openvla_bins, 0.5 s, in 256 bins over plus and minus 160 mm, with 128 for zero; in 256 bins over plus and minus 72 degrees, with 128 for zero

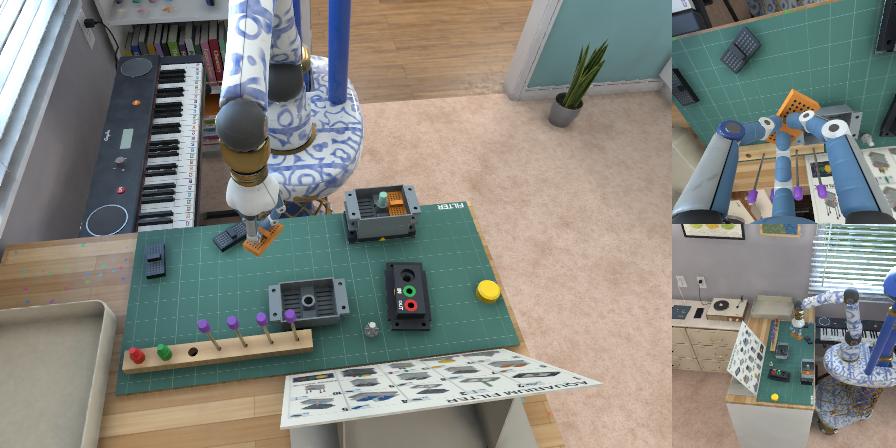R -145 8 878, -4 60 80, 84 45 -30, 7, tips 0 -10 144, 11 5 145, -11 5 145. Base. Camera 873, 2 -59 -81

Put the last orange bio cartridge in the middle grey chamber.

226 80 154 129 97 84 0 128 127 129 127 128 128 129 129 128 128 128 128
